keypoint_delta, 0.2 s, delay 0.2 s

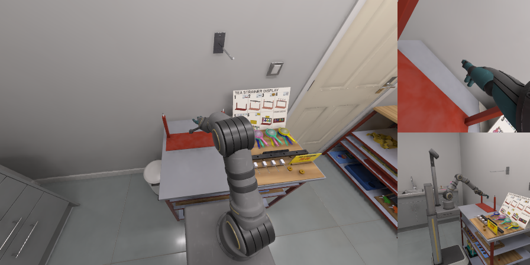R 11 599 605, -1 97 24, -11 -24 96, 0, tips 54 80 67, 19 68 88, 4 71 93. Base. Head -8 47. Camera 1553, 0 73 68, 100 0 0

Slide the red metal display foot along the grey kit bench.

R450591547492496524492491523t500500499i500500500m500500500 B500500500
